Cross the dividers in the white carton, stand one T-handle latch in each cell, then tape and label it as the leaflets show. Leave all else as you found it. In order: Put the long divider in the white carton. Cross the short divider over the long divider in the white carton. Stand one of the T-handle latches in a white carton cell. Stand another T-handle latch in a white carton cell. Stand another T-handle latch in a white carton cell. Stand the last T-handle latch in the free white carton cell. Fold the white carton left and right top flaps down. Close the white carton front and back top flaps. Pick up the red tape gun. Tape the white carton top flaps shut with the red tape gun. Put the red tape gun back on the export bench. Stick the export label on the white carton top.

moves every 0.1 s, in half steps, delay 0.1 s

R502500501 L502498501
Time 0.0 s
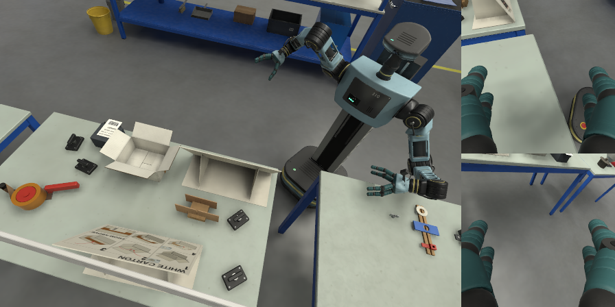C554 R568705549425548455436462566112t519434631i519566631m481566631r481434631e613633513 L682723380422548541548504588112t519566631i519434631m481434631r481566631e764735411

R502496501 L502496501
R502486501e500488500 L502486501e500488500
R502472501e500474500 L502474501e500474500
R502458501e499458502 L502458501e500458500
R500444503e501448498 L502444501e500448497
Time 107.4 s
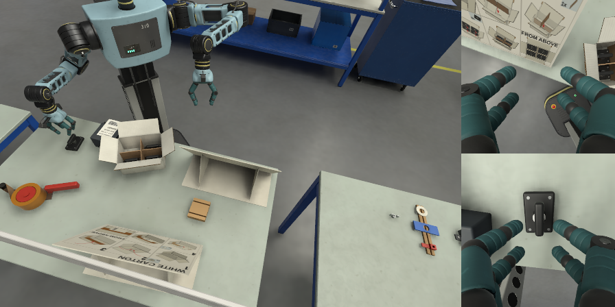C554 R321731438500600500400500510034t519475631i519525631m481525631r481475631e325689514 L489675442504591458401500490049t519533631i519467631m481467631r481533631e522626533

hold
R498528500t500504500i500497500m500497500r500503500e486486505
R498556500t500505500i500495500m500495500r500505500e484484506
R498576500t500505500
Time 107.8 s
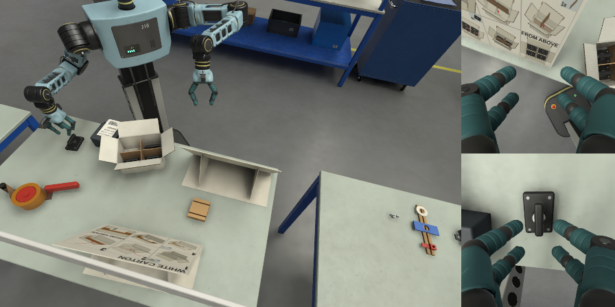C554 R321732438500600500400500509031t519477631i519524631m481524631r481476631e323688514 L489675442504591458401500490049t519533631i519467631m481467631r481533631e522626533

R500578502t500505500i500495500m500495500r500505500
R500560502t500505500i500495500m500495500r500505500
R500540502t500505500i500495500m500495500r500505500
R500520502t500505500i500495500m500495500r500505500
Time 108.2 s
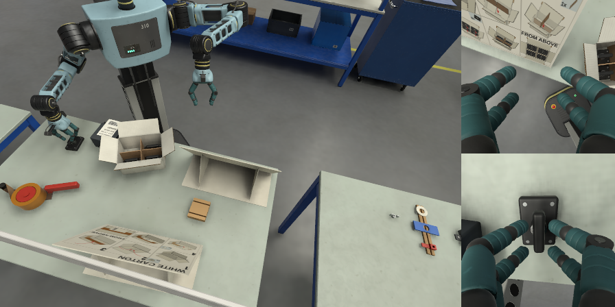C554 R321744438500600501400500509019t519483631i519518631m481518631r481482631e323688514 L488675442504591458401500490049t519533631i519467631m481467631r481533631e522626533

Rt500505500i500495500m500495500r500505500
Rt500505500i500498500m500495500r500505500
Rt500500499i500501500m500501500r500505500
Rt500504498i500495498m500495498r500504498
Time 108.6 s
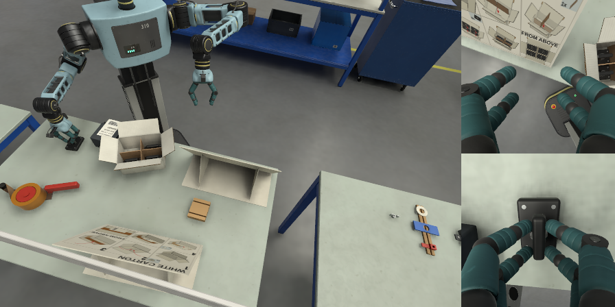C554 R321745438500600500400500509014t519487631i519516631m481516631r481487631e323688514 L489675442504591458401500490049t519533631i519467631m481467631r481533631e522626533

R500498502t500509496i500486495m500487495r500510495
R498478500t500513495i500479491m500479491r500517492
R500452494500496500500t500513495i500479491m500479491r500518492
R505426466497486503500e475500467
R511414435495474505500m500481491e449494435
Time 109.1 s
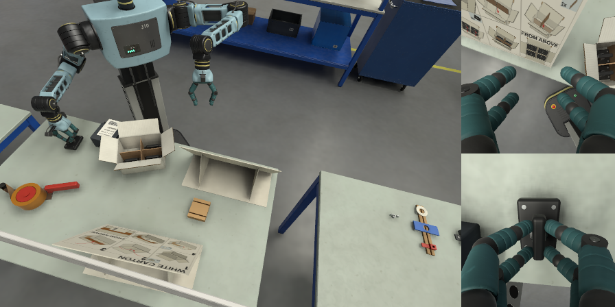C554 R321740437500600500400500507010t519488631i519514631m481514631r481487631e321687513 L488675442504591458401500490049t519533631i519467631m481467631r481533631e522626533

R516416397490462506500e427490397
R523424372488452507500e412474370
R534430360488442507500e416464354
R546430361488436507500
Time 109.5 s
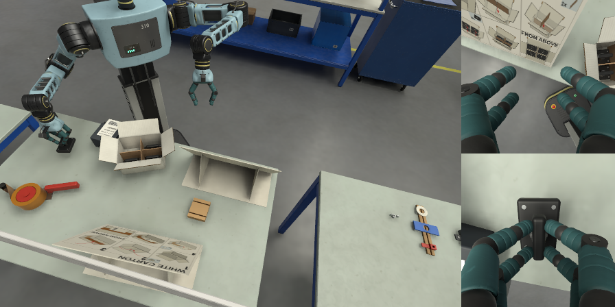C554 R325727416496600494402495480010t519488631i519514631m481514631r481487631e309685495 L488675442504591458401500490049t519533631i519467631m481467631r481533631e522626533

R567428375488430507500
R591426393488426505500
R615426420491422504500
R634426446493420502500
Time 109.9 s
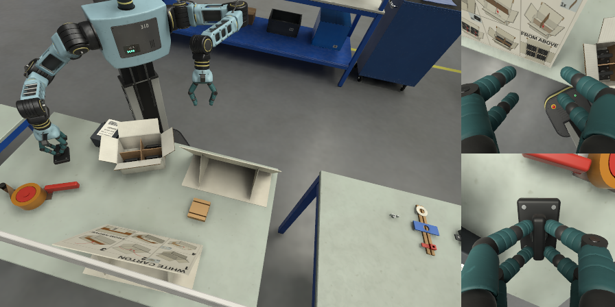C554 R337717400496599488415491448010t519488631i519514631m481514631r481487631e303678472 L488675442504591458401500490049t519533631i519467631m481467631r481533631e522626533

R646430471498418501500
R652434494500416502500e513440377
R655442517504416501500e520432381
R654450537508418502500e528422383
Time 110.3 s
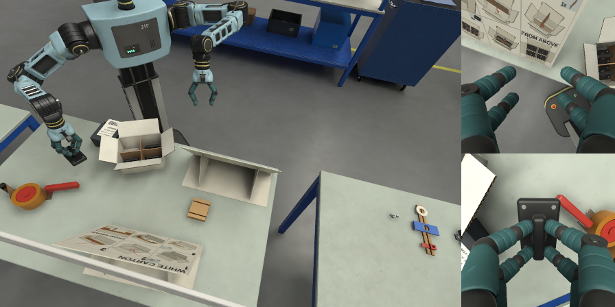C554 R363706396500599487450489414010t519488631i519514631m481514631r481487631e304669453 L488675442504591458401500490049t519533631i519467631m481467631r481533631e522626533

R645460564512420501500e537432396
R635470586514424502500e551464412
R622484606516428502500e565504430
R615498616518432503500e574524438
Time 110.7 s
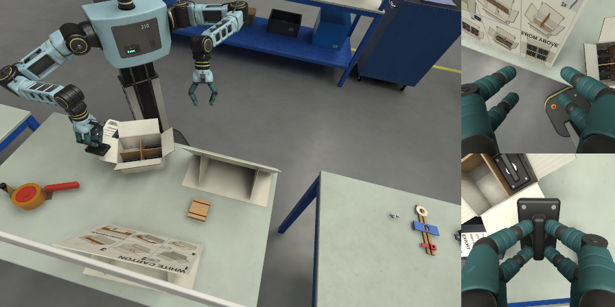C554 R382702407502600494484494401010t519488631i519514631m481514631r481487631e311662438 L488675442504591458401500490049t519533631i519467631m481467631r481533631e522625533

R601528615518440503500e576540453
R587554603516446502500e574552469
R565572578514458502500
R542572552510468501500
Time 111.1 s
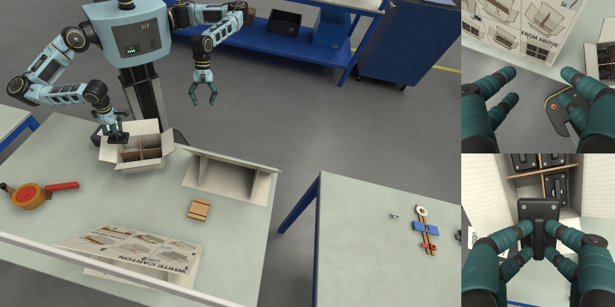C554 R396709422499600503514503401010t519488631i519514631m481514631r481487631e322669432 L489675442504591458401500490049t519533631i519467631m481467631r481533631e522626533

R522552528
R509528515
hold
hold
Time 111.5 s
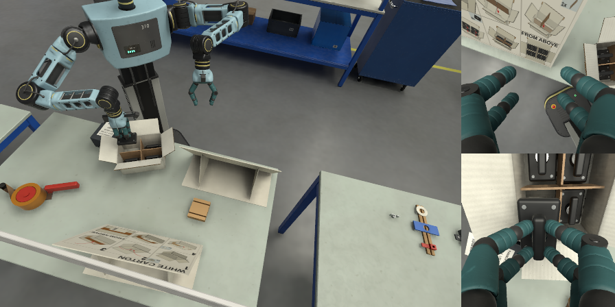C554 R399716426499600505522505402010t519488631i519514631m481514631r481487631e324672432 L488675442504591458401500490049t519533631i519467631m481467631r481533631e522626533

hold
hold
R500522502
R500548502
R500572502
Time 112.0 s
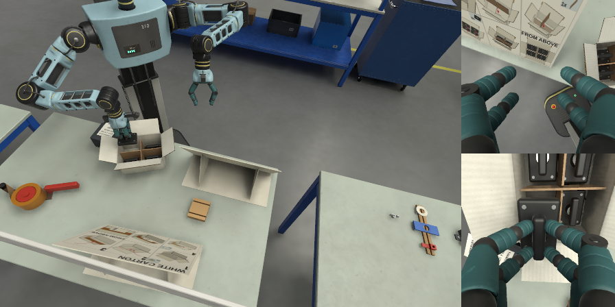C554 R399719426499600505522505403010t519488631i519514631m481514631r481487631e324673433 L489675442504591458401500490049t519533631i519467631m481467631r481533631e522626533

R498582501
R497584503
R497582503
R499570504
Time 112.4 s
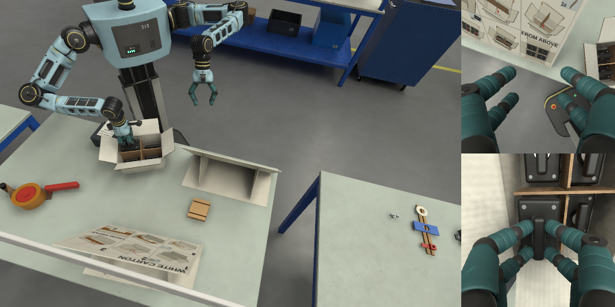C554 R399732426499600506522506403010t519488631i519514631m481514631r481487631e324675435 L489675442504591458401500490049t519533631i519467631m481467631r481533631e522626533

R499558504
R499540504
R500526502
R500512502
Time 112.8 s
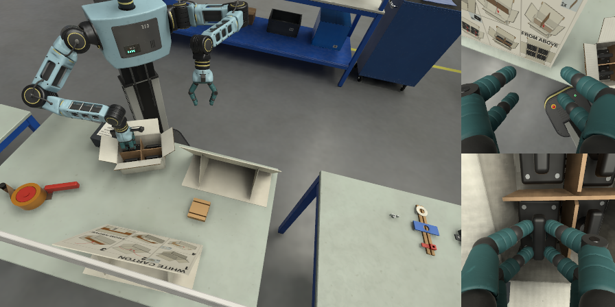C554 R399740426499600505522506403010t519488631i519514631m481514631r481487631e324678436 L489675442504591458401500490049t519533631i519467631m481467631r481533631e522626533

R500506502
hold
hold
hold
Rt500509496i500485493m500485493r500513494 Lt500506500i500494500m500493500r500506500
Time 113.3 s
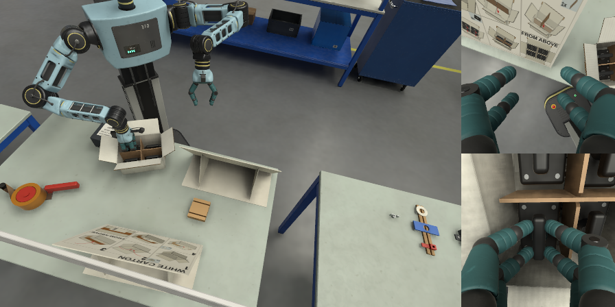C554 R399741426499600506522506403010t519488631i519514631m481514631r481487631e324678436 L489675442504591458401500490049t519533631i519467631m481467631r481533631e522626533

R499494504t500503499i500495498m500495498r500505498 Lt500518500i500482500m500482500r500518500
R499474504t500499500i500501500m500501500r500499500 Lt500524500i500475500m500475500r500525500
R500448502t500497500i500503500m500503500r500497500 L495498503t500519500m500480500
R500410502t500495500i500505500m500505500r500495500 L473498499
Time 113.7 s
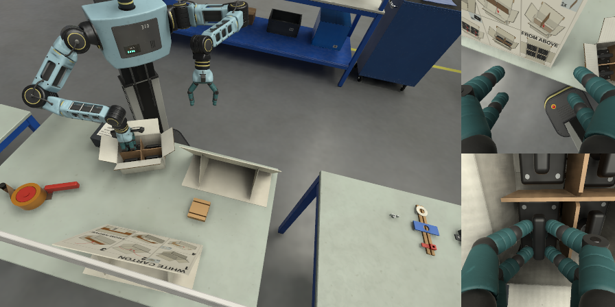C554 R399738426499600505522505403014t519486631i519517631m481516631r481485631e324677436 L488675442504591458401500490092t519555631i519447631m481447632r481553631e522626533

R502380500502504499500t500492500i500507500m500507500r500492500e501474482 L445500496498500500500
R511358497515522489500i500504500m500505500r500494500e499472481 L404502490494500499500
R521346489529546476500t500496500m500502500 L374512484492502500500
R521346476544570466500 L362544483490502499500
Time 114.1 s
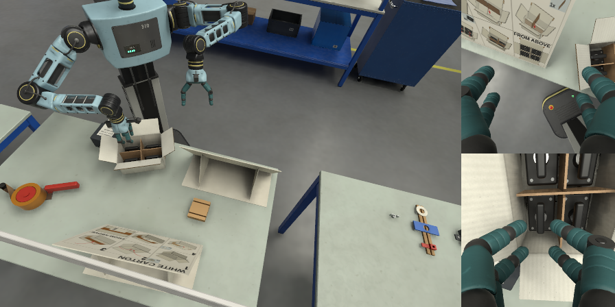C554 R401718425505599510513510401027t519479631i519522631m481522631r481479631e323672433 L477676441505590456401500490100t519558631i519442631m481442631r481558631e520624526

R511352464554588460500 L368582485488502499500
R488386449558596459500e427442527 L387616490488502499500
R468422440558602459500e411438549 L406634495487504501500
R446470437553598464500e412472577 L424634497487504501500
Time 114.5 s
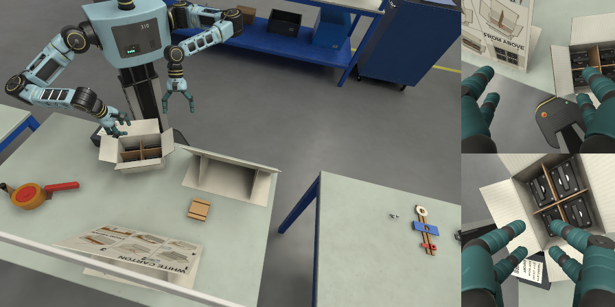C554 R401699419535589528472539412027t519478631i519522631m481521631r481479631e313664436 L458691438505587451400501490100t519558631i519442631m481442631r481558631e514629512

R428510434545592468500e432520596 L438628499489504501500
R411544436539586475500 L449620499489502501500
R392570437535584478500 L459608500
R378588444531582483500 L469588500
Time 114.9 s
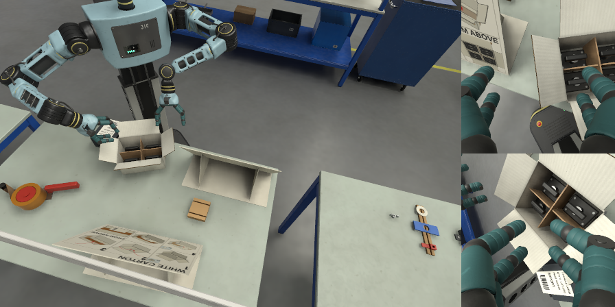C554 R390702409562575524446563445027t519478631i519522631m481521631r481479631e304670452 L449710437505585447400500492100t519558631i519442631m481442631r481558631e509640504

R372594453528574487500 L481556501
R378590462523566489500
R395576473518552494500
R420558483511540497500 L501502504498500500500
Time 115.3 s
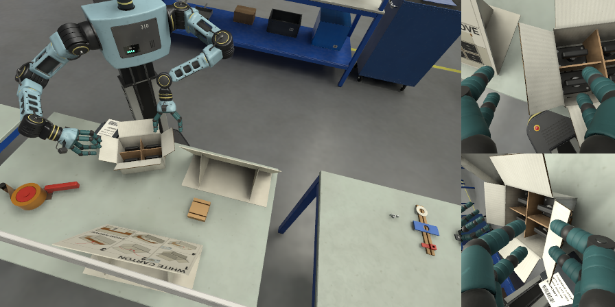C554 R371715401574567509436573476027t519478631i519522631m481521631r481479631e303678468 L447717437504584446400500492100t519558631i519442631m481442631r481558631e507645502

R449536491506524500500
L501500502
hold
hold
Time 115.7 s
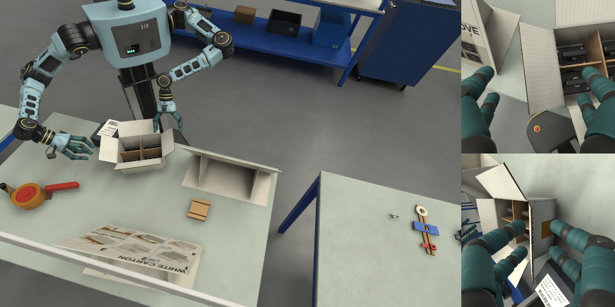C554 R365720400575566503435574485027t519478631i519522631m481521631r481479631e303679472 L447717437505584446400500492100t519558631i519442631m481442631r481558631e507645502

hold
hold
R499522504t500505500i500495500m500495500r500504500 L499522504
R501544504 L500546502e491520494
R507562506t500505500i500495500m500495500r500504500 L494564500
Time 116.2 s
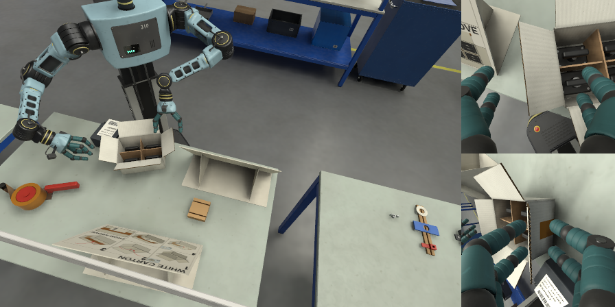C554 R365722400575566503435574485021t519482631i519519631m481518631r481481631e304679472 L447720437505584446400500492100t519558631i519442631m481442631r481558631e507646501

R519562507t500504500i500495500m500496500r500504500 L484564498
R540542512500502502500m500497500r500504500 L468548496
R562514516499502504500t500504499i500494498m500494498r500505499 L452524494
R577482522t500501500i500499500m500499500r500502500 L438492490
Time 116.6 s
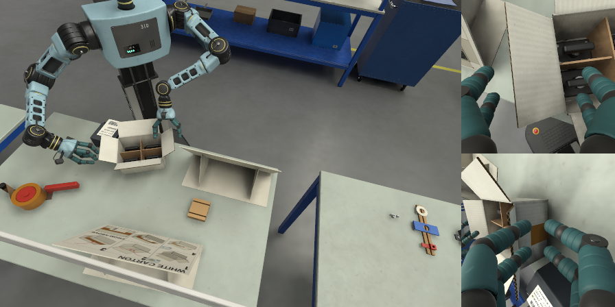C554 R370730401574567502434574486012t519486631i519514631m481514631r481485631e306682472 L443728436505584446400500492100t519558631i519442631m481442631r481558631e502652498

R585460524499500506500 L427464487
R589454525 L417448485
R593460524499500506500r500498501 L411446483
R597476525 L409458483i500504502
